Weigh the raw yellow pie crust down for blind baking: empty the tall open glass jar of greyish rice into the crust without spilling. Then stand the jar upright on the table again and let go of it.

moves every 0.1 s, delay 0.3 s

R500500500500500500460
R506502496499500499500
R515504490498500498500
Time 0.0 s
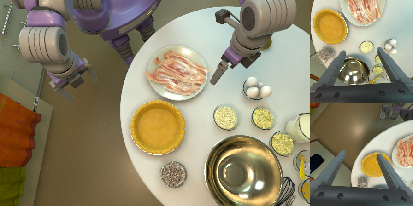C573 R449659309500600500575500566080e446586412 L552646317500600500575500566080e525613409

R524506484497499497500
R530507480496499496500
R535509476495499495500
R539511474494499494500
R542512472494499494500
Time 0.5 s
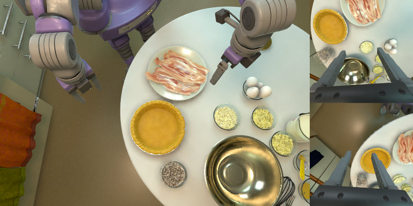C573 R458661303504600496574500567040e446586408 L552646317500600500575500566080e525613409

R542512471494499494500
R542512471494498494500
R542513471493498493500
R542514472493499493500
R541515472494499493500
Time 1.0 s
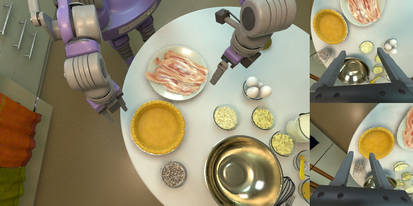C573 R480667287514598486573500569040e448588396 L553646317500600500575500566080e525613409

R541516472494498494500
R540517471493498494500
R540519472493499493500
R538520473493499493500
R533521476494499494500
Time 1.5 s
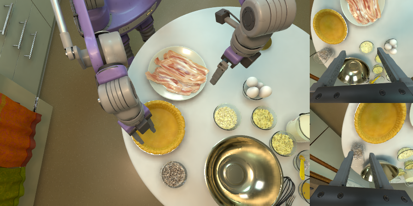C573 R502676272525593475571500571040e453592383 L552646317500600500575500566080e525613409

R529522479495499495500
R522521483496499496500
R516519487497499497500
R510513492
R504506497
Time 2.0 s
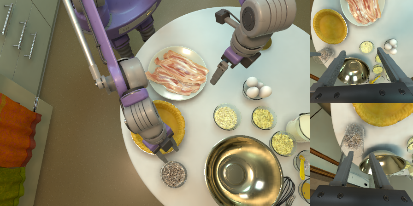C573 R517686260534588467570500572040e458597373 L553646317500600500575500566080e525613409

hold
hold
R500501500
R505508497
R509516495
R511521493
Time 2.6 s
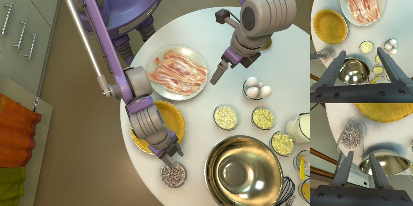C573 R521691257536587466569500572040e460600368 L552646317500600500575500566080e525613409

R511523491
R510523491
R509520492
R507516494
R505511496
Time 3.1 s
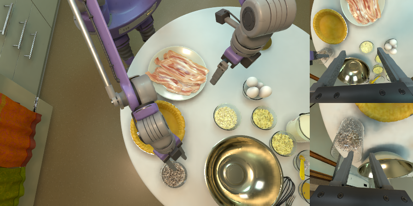C573 R525699254536587466569500572040e464605363 L552646317500600500575500566080e525613409

R502506498
hold
hold
R500500500500500500460
hold
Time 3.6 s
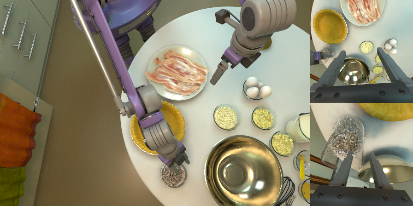C573 R528707251536587466569500572040e466610358 L553646317500600500575500566080e525613409

hold
hold
hold
hold
hold
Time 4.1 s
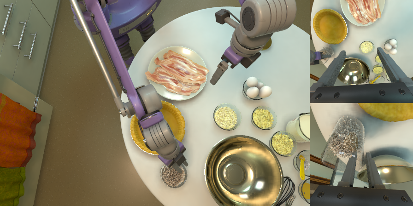C573 R528707251536587466569500572014e466610358 L552646317500600500575500566080e525613409

hold
R500489500
R500478500
R500467503502501499500
R501460509505501498500
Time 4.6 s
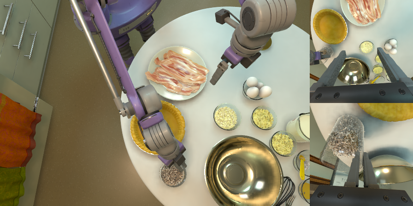C573 R528707251536587466569499572007e466610358 L552646317500600500575500566080e525613409

R504463518510503497500
R506471525514504495500
R508480528516505494500
R508487528515506494500
R508491529515506493500
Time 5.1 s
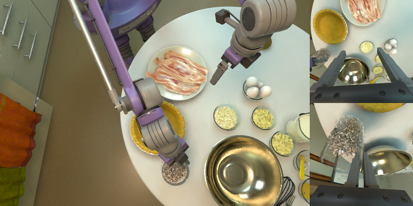C573 R530690257539589475571488569008e464605363 L552646317500600500575500566080e525613409

R508493530516507493500
R507494530516507493500
R508496530515508492500
R507497529515508492500
R507497529515508492500
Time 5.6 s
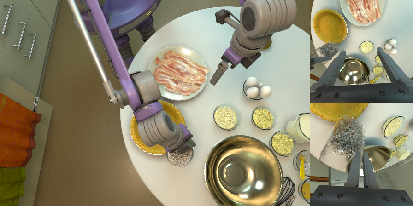C573 R534685270548587495575462555008e462603365 L553646317500600500575500566080e525613409

R506498527514508491500
R505500524514508490500
R503501522514507490500
R502502519514507490500
R500504515514507489500
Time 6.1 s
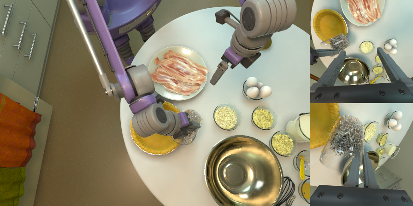C573 R538684286562578509573438530008e460600369 L553646317500600500575500566080e525613409

R499505512514507488500
R497506507514506488500
R496507502514505488500
R495508497513503488500
R494508495511502488500
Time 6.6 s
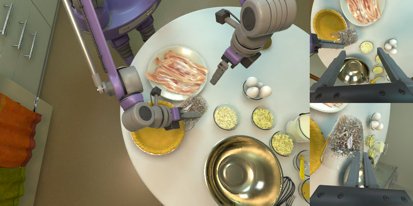C573 R540686295580557517558418500008e459601367 L553646317500600500575500566080e525613409

R494507495510502490500
R495506495508501492500
R497503498505500495500
hold
hold
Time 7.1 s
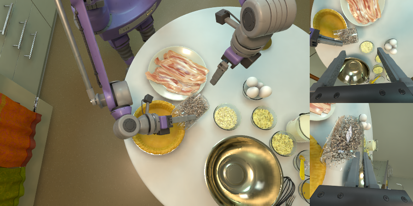C573 R537691294591535522540411479008e459609356 L553646316500600500575500566080e525613409

hold
hold
hold
hold
hold
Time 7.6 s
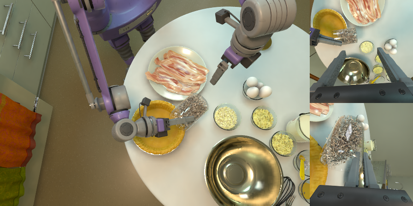C573 R536692293592532523537410478007e459610355 L553646317500600500575500566080e525613409

hold
hold
hold
hold
hold
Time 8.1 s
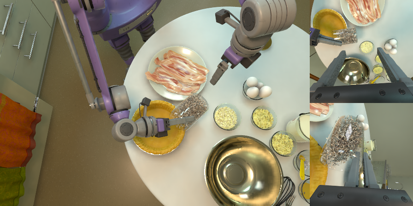C573 R537692293592532523537410478007e459610355 L553646317500600500575500566080e525613409

hold
hold
R495496495507500493500
R490493490512500488500
R486494484512500487500
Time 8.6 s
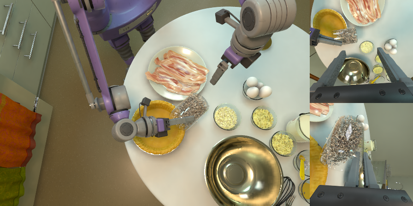C573 R537692293592532523537410478007e459610355 L553646317500600500575500566080e525613409

R484496483510500490500
R479497486506500494500
R474498490
R468498498
R464498507
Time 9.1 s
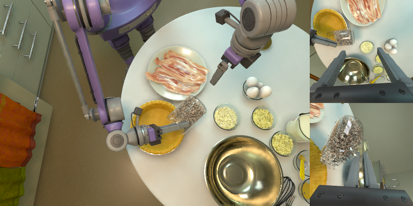C573 R531690288595513526523410464008e458618346 L553646316500600500575500566080e525613409

R467498518502500499500
R473498527502500498500
R484498534503500497500
R494498536504500496500
R507498533505500496500
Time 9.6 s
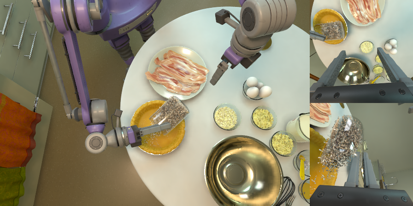C573 R513690290596511527521410462007e450615346 L552646316500600500575500566080e525613409

R518498528505500496500
R527497519505499495500
R532498509504499495500
R534498495504500496500
R533498484504500496500
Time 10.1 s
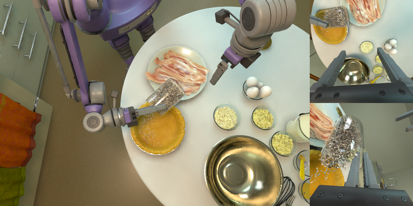C573 R514689306596505526516411457007e452612350 L552646317500600500575500566080e525613409

R526498474504500497500
R518499467503500498500
R506499463502500498500
R495499462
R482498467
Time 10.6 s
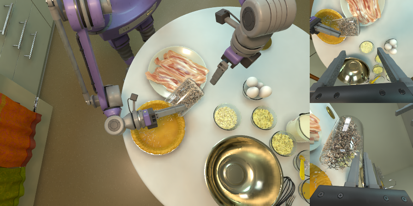C573 R532689300596497527511413452007e459620345 L553646317500600500575500566080e525613409

R473498474
R466498486502501498500
R463499497
R464498509503500497500
R467498519504500496500
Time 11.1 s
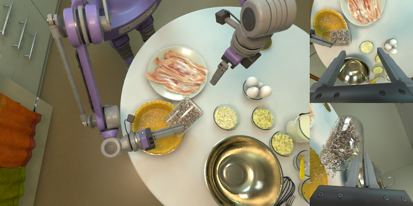C573 R526689284596496527510413452007e456626340 L553646316500600500575500566080e525613409

R475498528505500495500
R484498533505500495500
R497499534506499494500
R508499531506499494500
R520499524506500494500
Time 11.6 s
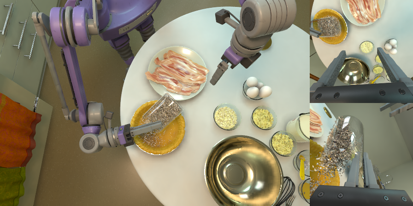C573 R507688292596489526504415447007e448623340 L552646317500600500575500566080e525613409

R528499516506500494500
R532500503506499494500
R532500492505499495500
R529500481504500496500
R523500474
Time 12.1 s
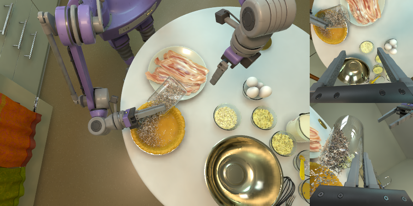C573 R514688304594477524497420440007e453625340 L552646317500600500575500566080e525613409

R513499468502500498500
R503499467
R491500469
R481499473
R473499480502501499500
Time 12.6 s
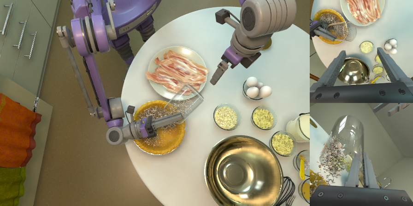C573 R527688293592471524493424436007e460632337 L553646317500600500575500566080e525613409

R468499489503501497500
R468500498503500496500
R471500505503500496500
R479500508503500497500
R487500508502500498500
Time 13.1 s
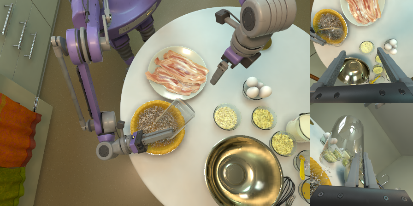C573 R515689281592467523490426434007e452638332 L553646317500600500575500566080e525613409

R494499504
R498499501501500499500
hold
hold
R501499501496499504500
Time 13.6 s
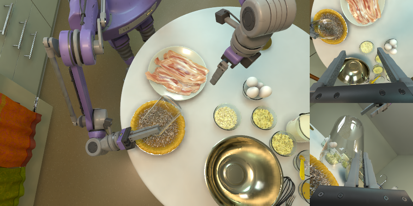C573 R507689284591464522488428431007e450638332 L552646317500600500575500566080e525613409

R501498501492497509500
R500498502490496511500
R500499502488496512500
R501499502487496513500
R500500501487496513500
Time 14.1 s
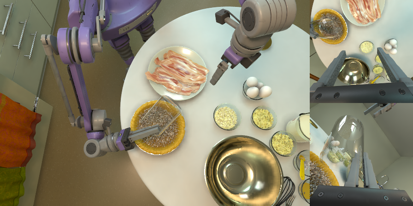C573 R507689284592471526494424436007e449635333 L553646317500600500575500566080e525613409

R499501501487496512500
R498502500487496512500
R498503499487496512500
R497503499486496511500
R496503499486496511500
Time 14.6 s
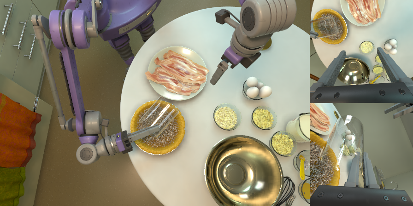C573 R507689285593504537520411459007e448623340 L552646317500600500575500566080e525613409

R495503498486496511500
R495502497486496511500
R495500496486496511500
R495497496485496511500
R495494497485496510500
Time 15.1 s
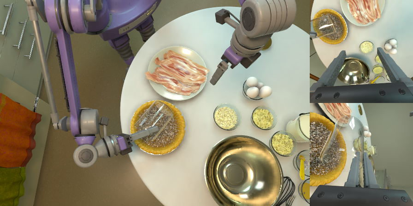C573 R505691284586532539541410483007e448617345 L552646317500600500575500566080e525613409

R495493498485495510500
R495493498485495510500
R496494499484496510500
R497495500484496509500
R498496503484496509500
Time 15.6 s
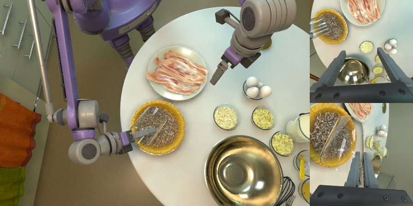C573 R502690283574559532559420512007e450608354 L552646317500600500575500566080e525613409

R499498504484496509500
R501500506484496509500
R502502509484496508500
R503505513484496508500
R504508516483495508500
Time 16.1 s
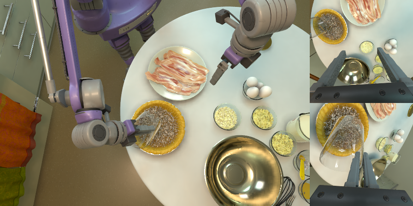C573 R500688283558580515570442541007e451597370 L552646317500600500575500566080e525613409

R506511520483495508500
R508513525483496507500
R513513529484496507500
R517512531485496506500
R521510529486496506500
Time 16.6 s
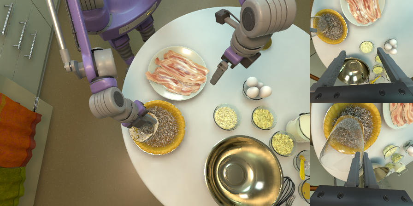C573 R503692292545589492573469562007e451590387 L552646317500600500575500566080e525613409

R524508524487497505500
R529506514490497503500
R531504503493498502500
R529503489
R524501478
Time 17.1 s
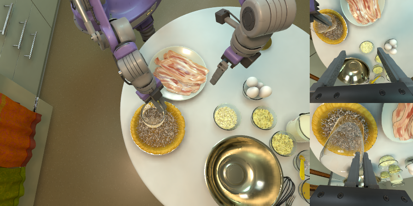C573 R514698306536589470570495571007e449588397 L552646317500600500575500566080e525613409

R514499470
R502499467
R489499468499500500500
R479499473
R471499483
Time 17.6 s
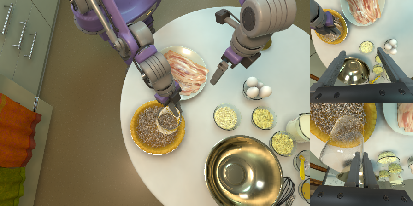C573 R526699298535588468569499572007e455590389 L553646317500600500575500566080e525613409

R467499493499500501500
R469499504
R475499510
R486499509
hold
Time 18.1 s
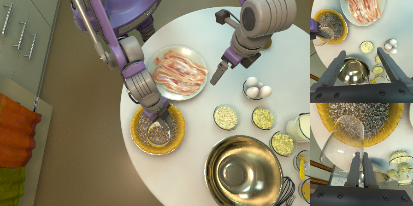C573 R514699286535588467569499572007e454591385 L553646316500600500575500566080e525613409

hold
hold
R503485495
R507472488
R514476474
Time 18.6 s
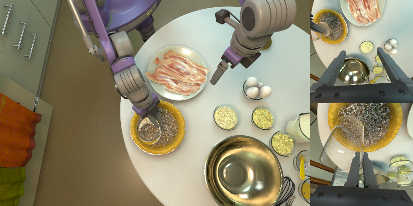C573 R508699289535588467569500572007e452590388 L553646317500600500575500566080e525613409

R522488461
R526496453
R527500453
R526504455
R524510457
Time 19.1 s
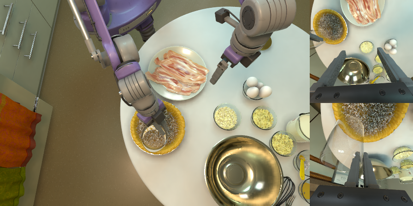C573 R515691276535588467569500572007e456594380 L552646317500600500575500566080e525613409

R520521464
R515530474
R508529486
R502522495
R500514499
